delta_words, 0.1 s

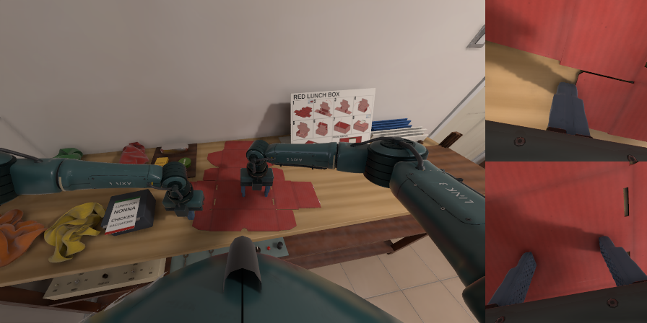R 48 525 369, 0 100 0, 100 0 1, 76. L -179 527 277, -1 100 0, 100 1 1, 0. Base. Head 0 44. Camera 1340, 0 69 72, 100 0 0

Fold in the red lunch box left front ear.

R down 14 tipaway 0 close 1 L right 8 up 12 away 2 tipright 1 B500500500
